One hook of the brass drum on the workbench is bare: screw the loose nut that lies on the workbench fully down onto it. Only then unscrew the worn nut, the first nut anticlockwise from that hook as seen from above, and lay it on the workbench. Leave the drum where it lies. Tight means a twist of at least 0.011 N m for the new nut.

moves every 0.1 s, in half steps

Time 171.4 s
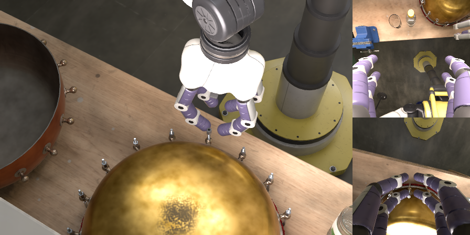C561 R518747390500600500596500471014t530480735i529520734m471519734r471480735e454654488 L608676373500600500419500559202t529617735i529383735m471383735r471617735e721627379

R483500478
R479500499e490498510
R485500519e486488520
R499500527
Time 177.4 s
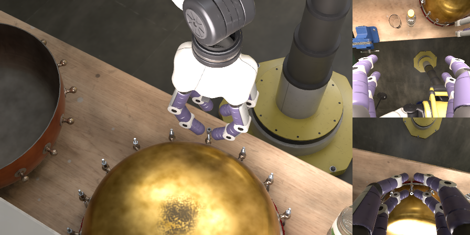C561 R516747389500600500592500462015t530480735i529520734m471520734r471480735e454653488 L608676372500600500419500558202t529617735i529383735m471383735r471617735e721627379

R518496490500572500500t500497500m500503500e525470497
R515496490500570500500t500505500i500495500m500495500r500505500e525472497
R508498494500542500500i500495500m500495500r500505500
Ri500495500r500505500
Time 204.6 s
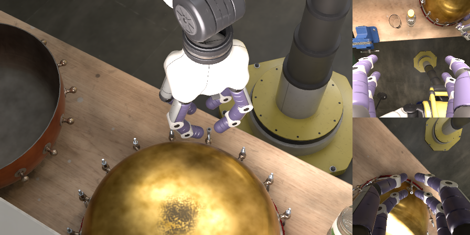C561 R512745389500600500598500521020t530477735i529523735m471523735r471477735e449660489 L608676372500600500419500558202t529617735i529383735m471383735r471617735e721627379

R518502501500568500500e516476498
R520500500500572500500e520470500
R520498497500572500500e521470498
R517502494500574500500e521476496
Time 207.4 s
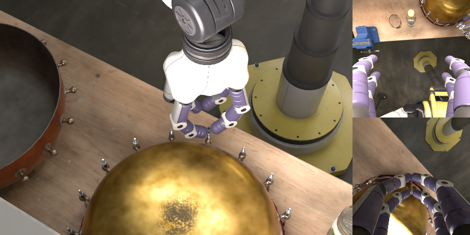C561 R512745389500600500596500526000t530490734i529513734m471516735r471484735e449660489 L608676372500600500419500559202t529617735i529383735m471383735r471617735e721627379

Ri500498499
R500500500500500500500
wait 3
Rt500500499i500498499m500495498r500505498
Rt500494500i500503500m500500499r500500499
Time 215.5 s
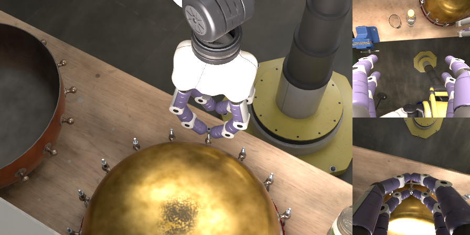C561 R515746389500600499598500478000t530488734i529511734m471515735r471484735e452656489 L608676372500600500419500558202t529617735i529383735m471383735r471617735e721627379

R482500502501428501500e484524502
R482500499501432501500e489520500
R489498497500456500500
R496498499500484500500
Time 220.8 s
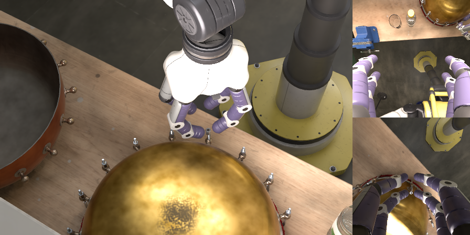C561 R511745389500600500597500526018t530478734i529521734m471522734r471478734e449660489 L608676372500600500419500558202t529617735i529383735m471383735r471617735e721627379

Rr500498500
hold
R501500501500504500500
R507500501500528500500
R516502501500556500500e511482500
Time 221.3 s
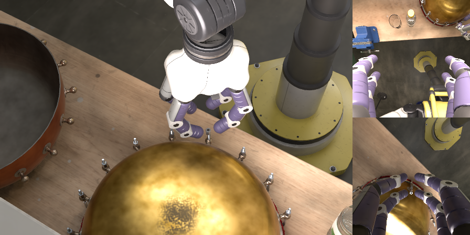C561 R512745389500600500599500517020t530477735i529522734m471523735r471477734e449660489 L608676372500600500419500558202t529617735i529383735m471383735r471617735e721627379

R520502500500570500500e516478498
R518502498500574500500e518474498
R518500496499574499500e520474497
R517500494500572497500e520476497
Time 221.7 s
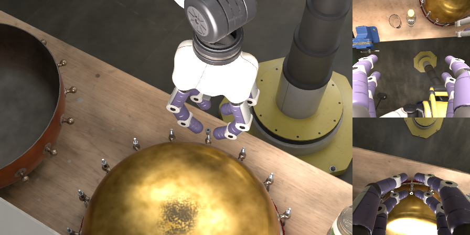C561 R516746389499600500593501463020t530477735i529523734m471523735r471477734e453654488 L608676372500600500419500558202t529617735i529383735m471383735r471617735e721627379

R515500490500572497500e523476494
R514502489500566500500t500505500i500496500m500495500r500504500e523480494
R508502491500544500500r500505500e514488497
Rt500505500i500496500m500495500
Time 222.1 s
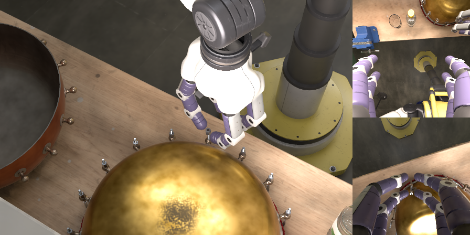C561 R519746387500600500566501425014t530481735i529520734m471520735r471480735e458650487 L608676372500600500419500558202t529617735i529383735m471383735r471617735e720627379

Rt500505500i500495500m500494500r500505500
Rt500505500m500495500r500505500
Rt500505500i500496500m500494500r500505500
Rt500505500i500495500m500499499r500500499
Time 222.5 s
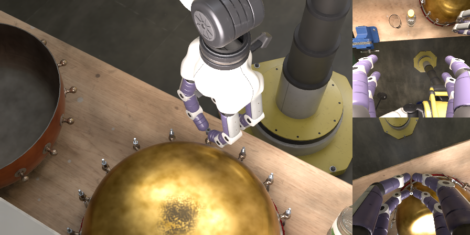C561 R519746387500600500566500424003t530487735i529515734m471516735r471483735e458650487 L608676372500600500419500558202t529617735i529383735m471383735r471617735e721627379

Rt500505500m500500499r500500499
Rt500503500i500495500
R500500500t500502499i500498499m500495499r500504499
R500498500500498500500t500502498i500496498m500493498r500505498
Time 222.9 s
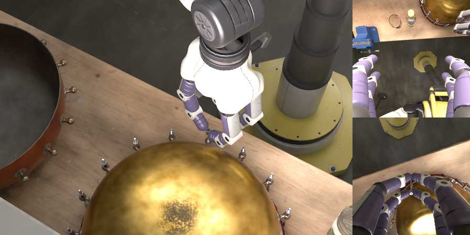C561 R519746387500600500566500425000t530490735i529513735m471516735r471483734e458650487 L608676372500600500419500558202t529617735i529383735m471383735r471617735e721627379

R496498504500472500500t500503498i500496498m500493498r500506499
R490500510500444500500e477520506
R483502511500428500500e475522509
R482500507500426500500r500506498e476524507
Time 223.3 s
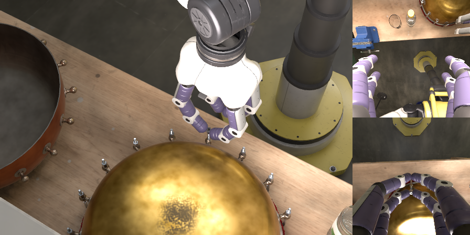C561 R517746388500600500588500453000t530490734i529512734m471515735r471484735e454653488 L608676372500600500419500558202t529617735i529383735m471383735r471617735e721627379

R483500506500428500500e479526504
R480500503501428501500e482522504
R482500502501428501500e484526499
R482500499501432501500e487524499
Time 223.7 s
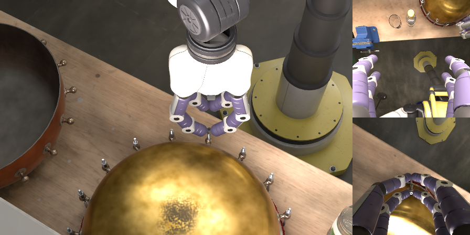C561 R513746389500600500600500506000t530490734i529512734m471516735r471484735e450659489 L608676373500600500419500559202t529617735i529383735m471383735r471617735e721627379

R489498497500456500500
R496498499500486500500
hold
hold
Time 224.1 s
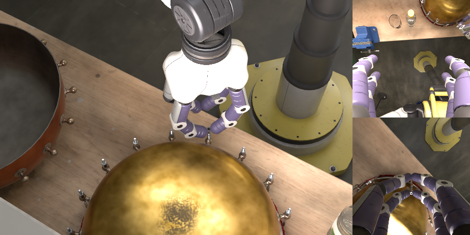C561 R512745389501600500596499526000t530490734i529512734m471515735r471484735e448661489 L608676373500600500419500559202t529617735i529383735m471383735r471617735e721627379

Ri500497499
hold
R501496501
R504482513
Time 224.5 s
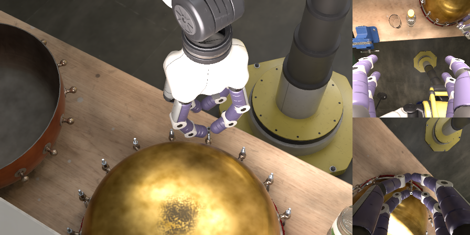C561 R512745389500600500597500526000t530490734i529512734m471515735r471484735e449661489 L608676372500600500419500558202t529617735i529383735m471383735r471617735e721627379

R509470528500502500500t500502499
R519478552500508500500e488476527
R528504569500514500500e482478533
R525540558500516500500e482498521
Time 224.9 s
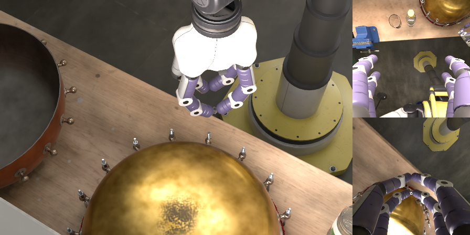C561 R516743401499600498598501518000t530490734i529512734m471515735r471484735e446656495 L608676373500600500419500558202t529617735i529383735m471383735r471617735e721627379

R516568538503518500500e486518506
R509578517504516499500e491530492
R504574504503514497500e493532487
R504562501503510497500e494528489
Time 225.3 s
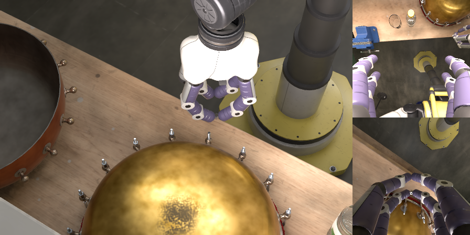C561 R518759404499600500600501507000t530490734i529512734m471515735r471484735e444660495 L608676372500600500419500558202t529617735i529383735m471383735r471617735e721627379

R503556500501506499500e496524490
R501548499e494522494
R500540500499502499500e494516497
R500528503
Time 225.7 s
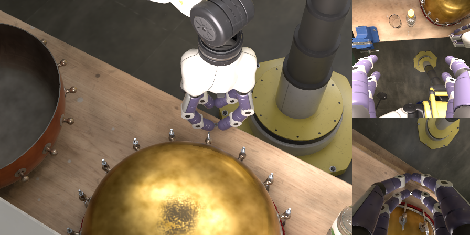C561 R518768404500600500600500504000t530490734i529512734m471515735r471484735e443665493 L608676372500600500419500559202t529617735i529383735m471383735r471617735e721627379

R500520500
Ri500498499
R500502500
hold
hold
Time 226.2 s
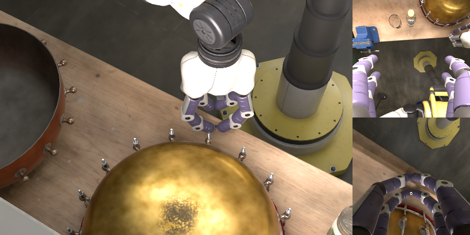C561 R518770404500600499600500504000t530490734i529512734m471515735r471484735e442666493 L608676373500600500419500558202t529617735i529383735m471383735r471617735e721627379

hold
Rt500501499i500499499m500495498r500504498
Rt500494500i500504500m500501499r500499499
Rt500487500i500511500m500507499r500493499
Rt500485501i500513501m500510500r500491500
Rm500509500
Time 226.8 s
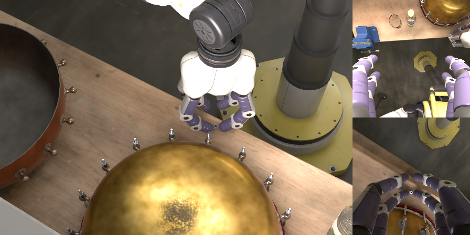C561 R518770404500600499600500504017t530478734i529521734m471521734r471478734e442666493 L608676372500600500419500558202t529617735i529383735m471383735r471617735e721627379

Rt500496500
Rm500502500r500499500
hold
hold
R500496500
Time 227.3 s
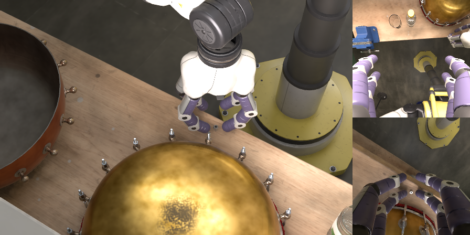C561 R518770404500600500600500504026t530474734i529526735m471526734r471475735e442666493 L608676372500600500419500558202t529617735i529383735m471383735r471617735e721627379

R500484500
R500464500
R500448500
R500432500e507468510
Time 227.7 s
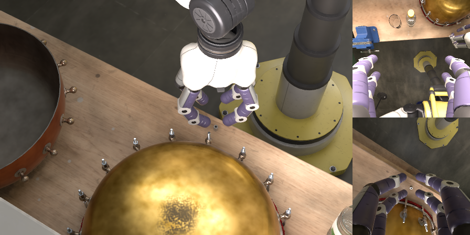C561 R518761404500600499600500504026t530474734i529526735m471526734r471475735e443664494 L608676372500600500419500558202t529617735i529383735m471383735r471617735e721627379

R500426500e511460511
R500424500e511466508
R500428500e510472507
R499432499e513470507
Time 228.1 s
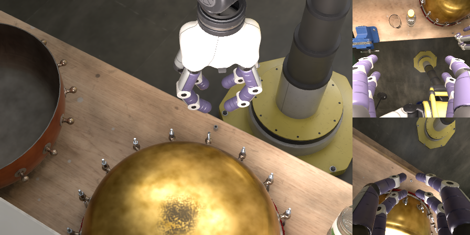C561 R518745404500600499600500504026t530474734i529526735m471526734r471475735e444656497 L608676372500600500419500558202t529617735i529383735m471383735r471617735e721627379

R500448500e511476503
R500476500e507490499
Re504496499
hold
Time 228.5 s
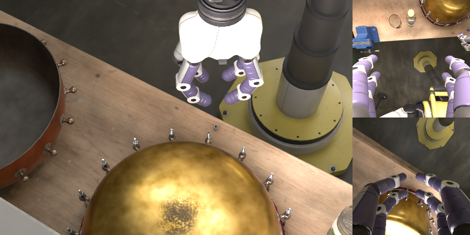C561 R518740404500600499600500504026t530474734i529526735m471526734r471475735e445653498 L608676372500600500419500558202t529617735i529383735m471383735r471617735e721627379

hold
hold
hold
hold
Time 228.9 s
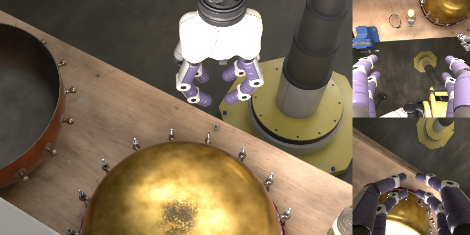C561 R518740404500600500600500504026t530474734i529526735m471526734r471475735e446653497 L608676372500600500419500558202t529617735i529383735m471383735r471617735e721627379

hold
hold
hold
hold
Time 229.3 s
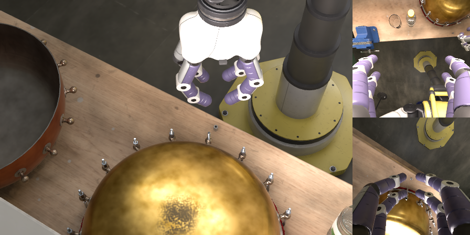C561 R518740404500600500600500504026t530474734i529526735m471526734r471475735e446653497 L608676373500600500419500558202t529617735i529383735m471383735r471617735e721627379

done
